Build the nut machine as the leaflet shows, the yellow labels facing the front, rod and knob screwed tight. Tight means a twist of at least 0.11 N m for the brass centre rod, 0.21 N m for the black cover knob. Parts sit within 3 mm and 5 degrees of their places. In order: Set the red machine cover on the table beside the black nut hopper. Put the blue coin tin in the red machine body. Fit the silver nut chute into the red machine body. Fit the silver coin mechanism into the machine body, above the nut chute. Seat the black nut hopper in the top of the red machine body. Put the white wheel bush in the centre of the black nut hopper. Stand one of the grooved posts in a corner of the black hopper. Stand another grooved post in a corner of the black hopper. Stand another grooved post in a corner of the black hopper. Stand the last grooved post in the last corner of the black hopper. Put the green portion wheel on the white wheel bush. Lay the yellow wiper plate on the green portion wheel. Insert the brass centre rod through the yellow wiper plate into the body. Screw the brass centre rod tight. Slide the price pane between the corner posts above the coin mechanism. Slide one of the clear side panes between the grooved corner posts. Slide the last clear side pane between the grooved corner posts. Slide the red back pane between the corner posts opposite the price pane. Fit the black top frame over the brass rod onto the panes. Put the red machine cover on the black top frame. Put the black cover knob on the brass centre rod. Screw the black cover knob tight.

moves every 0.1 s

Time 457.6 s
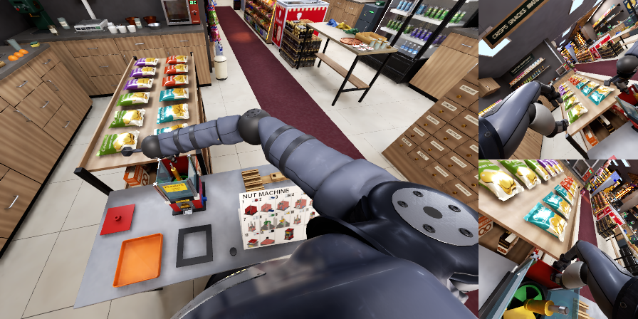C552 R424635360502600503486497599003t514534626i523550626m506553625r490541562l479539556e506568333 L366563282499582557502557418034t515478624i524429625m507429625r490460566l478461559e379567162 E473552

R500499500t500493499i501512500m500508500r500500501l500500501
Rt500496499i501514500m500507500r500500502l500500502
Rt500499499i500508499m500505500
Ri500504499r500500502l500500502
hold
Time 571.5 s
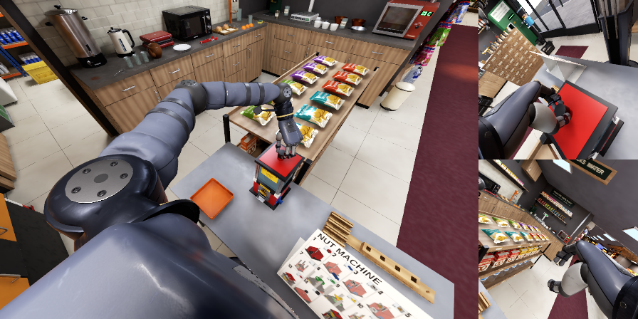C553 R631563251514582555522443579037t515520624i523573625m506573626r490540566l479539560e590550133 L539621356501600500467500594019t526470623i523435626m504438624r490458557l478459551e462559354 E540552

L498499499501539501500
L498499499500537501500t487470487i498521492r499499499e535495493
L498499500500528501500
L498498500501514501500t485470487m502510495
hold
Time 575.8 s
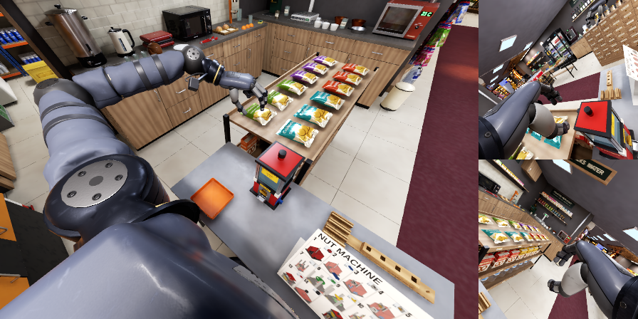C552 R632563251514582555522443579037t515520624i523573625m506573626r490540566l479539560e590550133 L505575366544589496411545506046t515484624i523422626m506423625r490460566l479461559e396548330 E540552

L475482505501472492500
L476482504501473492500
L478482504501476493500e478495466
L481484504502482495500e486495474
L484487504501489497500e491497482
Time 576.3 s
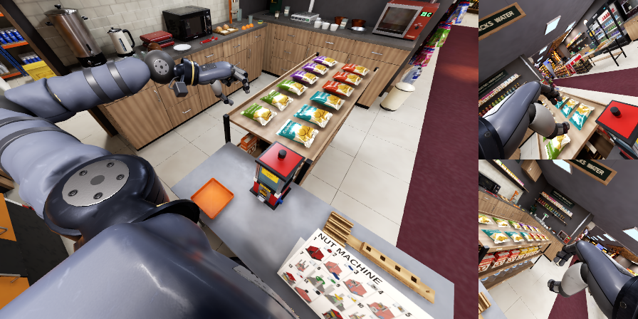C552 R632563251514582555522443579037t515520624i523573625m506573626r490540566l479539560e590550134 L492565370552583522424556468046t515484624i523422626m506423625r490460566l479461559e382545311 E540552

L489492503500495499500
L495497503
hold
hold
hold
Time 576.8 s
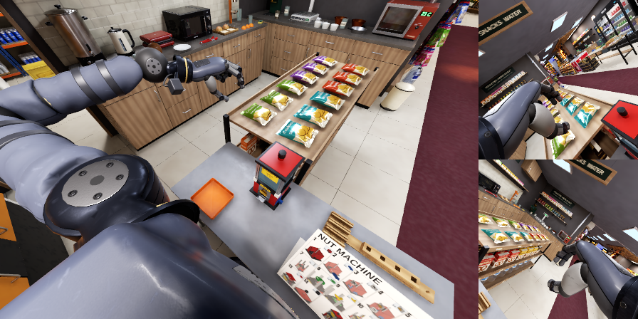C553 R632563251514582555522443579037t515520624i523573625m506573626r490540566l479539560e590550133 L489563371552582524426557465046t515484624i523422626m506423625r490460566l479461559e381545308 E540552

hold
hold
hold
L500500500
hold
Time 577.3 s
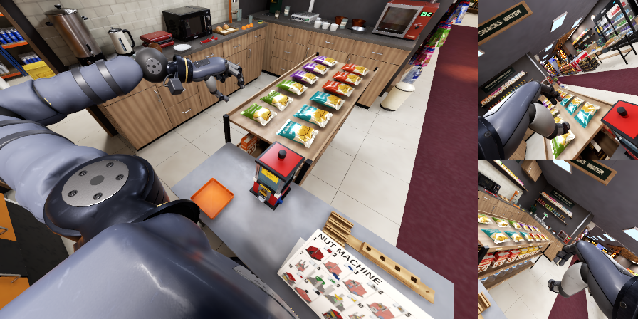C552 R632563251514582555522443579037t515520624i523573625m506573626r490540566l479539560e590550133 L489563371552582524426557465046t515484624i523422626m506423625r490460566l479461559e381545308 E540552

hold
hold
hold
hold
hold
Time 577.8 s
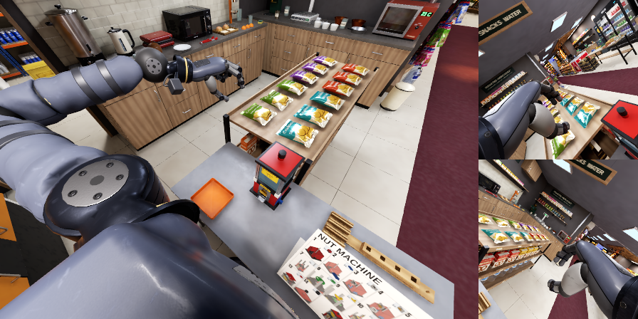C552 R632563251514582555522443579037t515520624i523573625m506573626r490540566l479539560e590550133 L489563371552582524426557465046t515484624i523422626m506423625r490460566l479461559e381545308 E540552

done
